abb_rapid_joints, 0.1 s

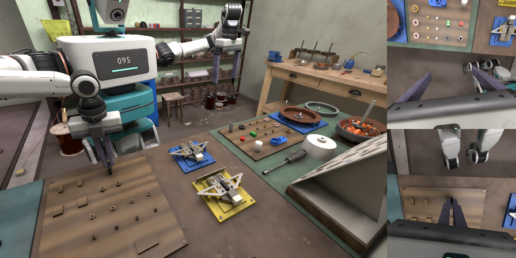R joints 104 51 -104 133 -86 82 100, 323 -181 44, 0 0 -100, 34 94 0, 9. L joints 146 83 -113 116 -69 115 -143, 316 401 219, 0 0 -100, 0 -100 0, 128. Torso joints 334. Base. Camera 832 -282 444, -62 59 -52, 68 74 2
T_ROB_R: MoveAbsJ [104.1,51.3,-104.4,133.1,-85.6,81.6,100.3], vmax, fine, tool0;
T_ROB_R: g_MoveTo 9.0;
T_ROB_L: MoveAbsJ [145.5,82.5,-113.2,115.9,-68.7,115.4,-143.2], vmax, fine, tool0;
T_ROB_L: g_MoveTo 128.0;
Set_torso [333.9];
Set_base [0.0,0.0,0.0];

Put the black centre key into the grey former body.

T_ROB_R: MoveAbsJ [106.4,51.3,-102.1,132.7,-81.8,83.7,99.8], vmax, fine, tool0;
T_ROB_R: g_MoveTo 0.3;
Set_base [-0.1,0.0,0.0];
